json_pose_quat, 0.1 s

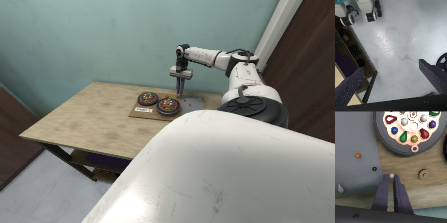R 352 -674 59, 0 -1 -100, 100 5 0, 11. L 417 308 455, 0 0 -100, 0 100 0, 128. Base. Head -61 43. Camera 110 -73 484, 36 -64 -68, -87 -49 0
{"right": {"position": [0.352, -0.674, 0.059], "rotation": [0.002, 0.688, 0.726, -0.002], "gripper": 0.011}, "left": {"position": [0.417, 0.308, 0.455], "rotation": [0.000, 0.000, -1.000, 0.000], "gripper": 0.128}, "base": [0.000, 0.000, 0.000], "head": [-1.063, 0.749]}

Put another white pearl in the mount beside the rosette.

{"right": {"position": [0.364, -0.621, 0.078], "rotation": [0.000, 0.631, 0.776, 0.000], "gripper": 0.008}}
